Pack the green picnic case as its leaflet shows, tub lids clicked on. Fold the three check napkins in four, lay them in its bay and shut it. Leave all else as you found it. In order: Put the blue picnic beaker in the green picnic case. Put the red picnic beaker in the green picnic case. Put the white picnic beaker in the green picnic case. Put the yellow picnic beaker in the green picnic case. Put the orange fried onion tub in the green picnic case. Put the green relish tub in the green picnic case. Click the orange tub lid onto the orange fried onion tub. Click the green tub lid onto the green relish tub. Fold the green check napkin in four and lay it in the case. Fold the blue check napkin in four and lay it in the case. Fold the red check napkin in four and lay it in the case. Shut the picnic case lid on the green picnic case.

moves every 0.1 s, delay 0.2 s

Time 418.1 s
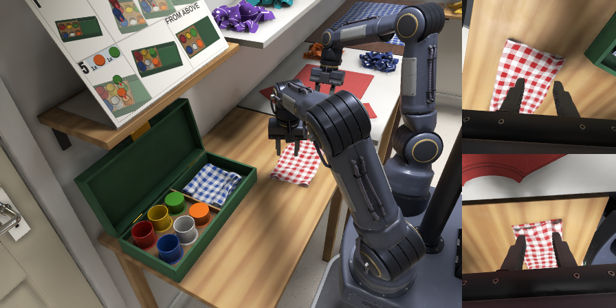C540 R568678521484594471587500452038e615591477 L529679457502599513401500516042e540595376

hold
hold
R501499499
hold
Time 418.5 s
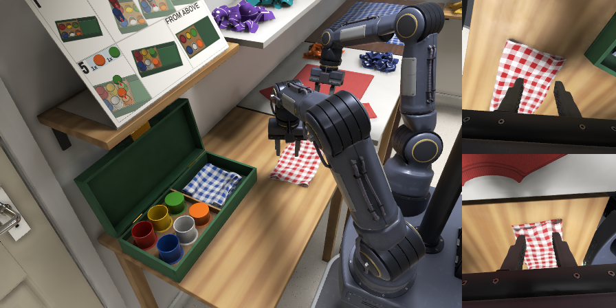C540 R568678521484594471587500452038e615591477 L530679456502599513401500516045e540594375

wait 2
L500501499500496500500
R501499500 L501502499500492500500
R502499501500500501500 L501504499499487499500
R503499502499500501500 L501505499498484499500
R503498502 L502506499498483499500
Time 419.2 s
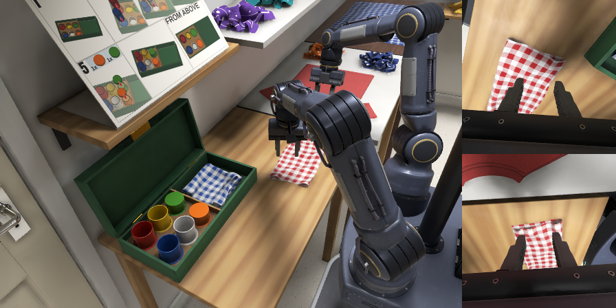C540 R568678521484594471587500452038e615591477 L530679456502599513401500510045e541594376

R503498502 L502506498499483499500
R503499502499500501500 L501506498499483498500
R503499502 L501505498499483498500
R503499502499499501500 L501506499499483499500
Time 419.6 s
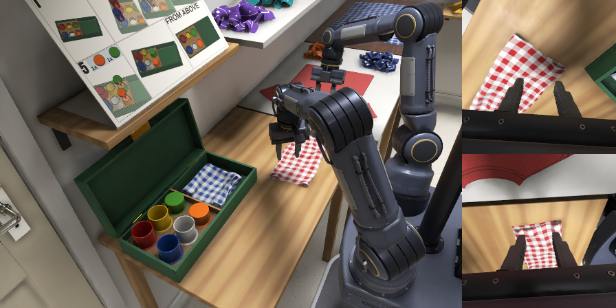C540 R569678522483594470588500452038e615591478 L530682456501599511401502487045e542594378

R502498502 L502506498498483499500
R502499502499500501500 L502506498498483499500
R502499502 L502505498499483499500
R503499502499500500500 L502505498499483499500
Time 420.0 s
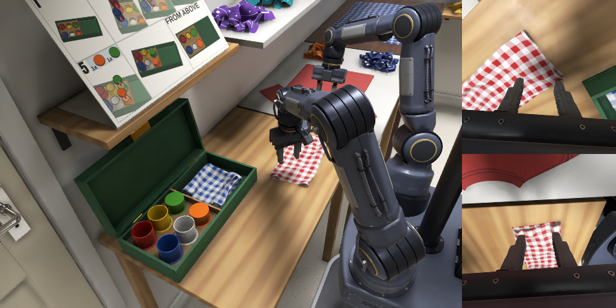C540 R570678524482593468588500452038e614592479 L531685456500600509409504460045e544594381

R503498502499500500500 L501506498499483498500
R503499502499500501500 L501506499498483498500
R503499502499500501500 L502506499498483499500
R503498502 L502506498499483499500
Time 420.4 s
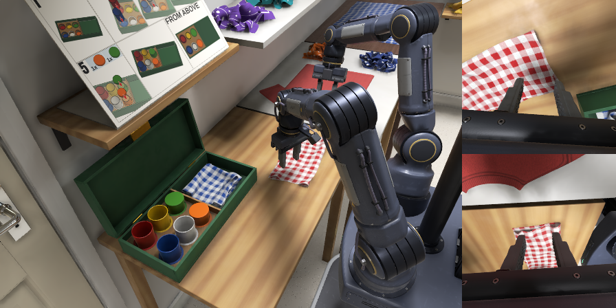C540 R571677525482593467588500452038e613592479 L531687456500600507419505441045e545594382

R502498502499500500500 L501506498499483499500
R503499501499500501500 L501505498499483499500
R503499502 L501506499498483499500
R504498503499500501500 L502510498499486499500
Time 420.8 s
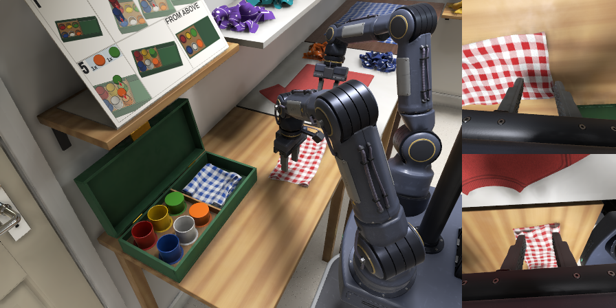C540 R572677527481592465588500452038e612593481 L531690455501600505439504421045e546594385

R504498504498500501500 L502514499499490499500
R505499505e492503504 L501518498500494499500
R505499505499500501500 L500519499
R504498503499500501500 L500516498
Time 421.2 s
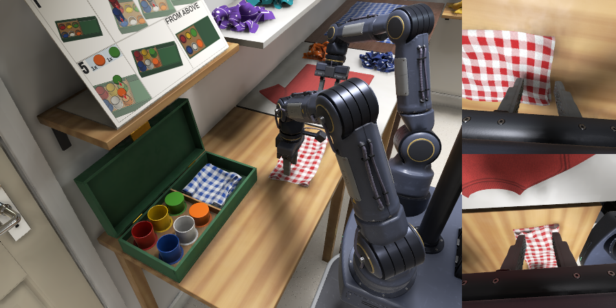C540 R573677528480591464588500452038e611593482 L532694455501600504453504412045e547595388

R503498502499500501500 L500511499
L500505499
R501499500
R501499499
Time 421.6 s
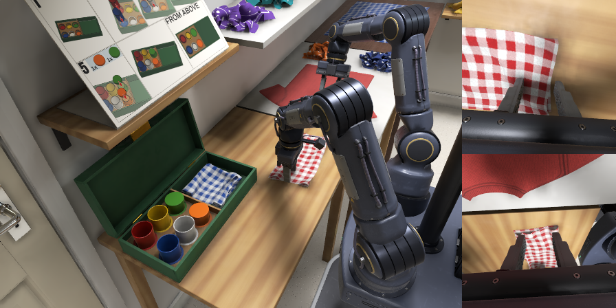C540 R575677530479590462588500452038e610594483 L532701455502600504455504411045e546596391

hold
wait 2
L501500499
L501502499
L501503499
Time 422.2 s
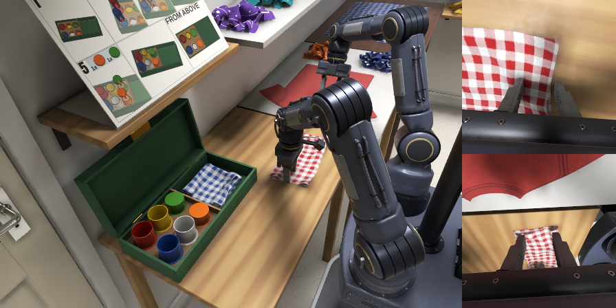C540 R575677530479590462588500452038e609594483 L532701455502600504455504411045e546597391

L500503499
L500503499
L500503499
L500503499
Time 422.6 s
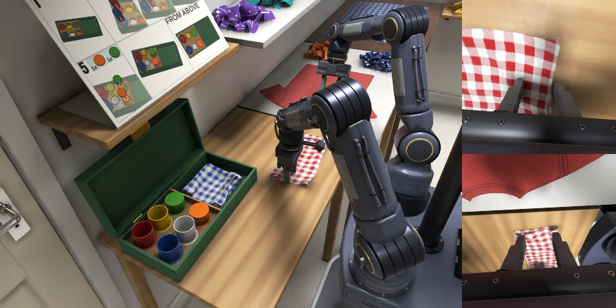C540 R575677530479590462588500452038e609594483 L532703455502600504455504411045e546597392

L500503499
L500499499
hold
hold
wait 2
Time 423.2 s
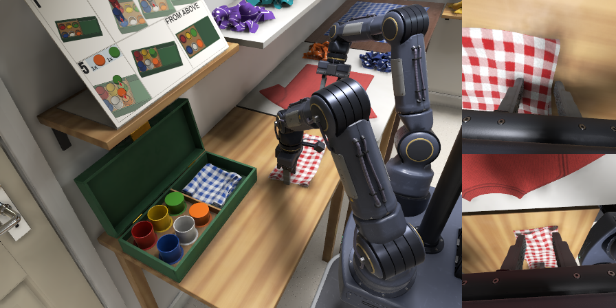C540 R575677530479590462588500452038e609594483 L532703455502600504455504411045e545597392

hold
hold
L501501499
L501502499
L501503499
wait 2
L501503499500500500496
hold
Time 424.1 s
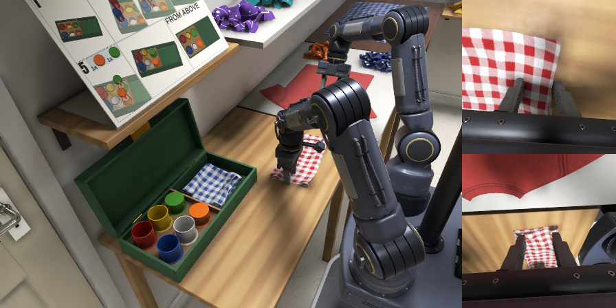C540 R575677530479590462588500452038e609594483 L532703455501600504455504411045e545597393

L501503500501500499492
L502502501
L502502502502500499493
hold
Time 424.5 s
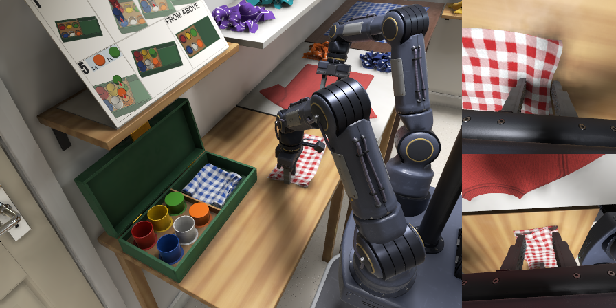C540 R575677530479590462588500452038e609594483 L532704455502600503455503411037e545597393

L503502502502500499494
L503502503
L503502503502500499495
L503502503
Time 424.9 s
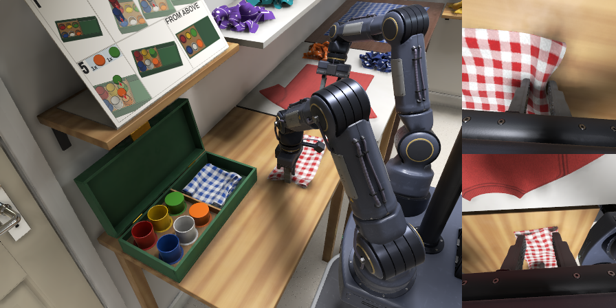C540 R575677530479590462588500452038e609594483 L532704455502600504455504411026e545597392

L503502502502500499494
L503502503
L503502502502500499496
L503502503
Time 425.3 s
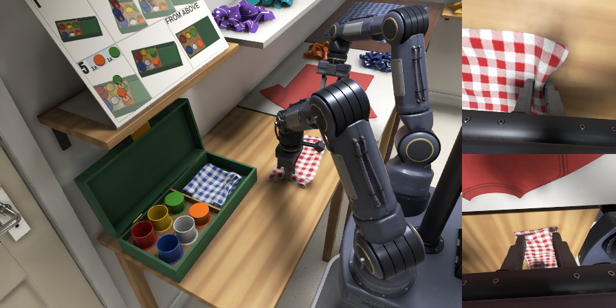C540 R575677530479590462588500452038e609594483 L532704456502600505455505411016e545597392

L502502501502500499496
L503502502
L503502502501500499495
L503502502501500499495
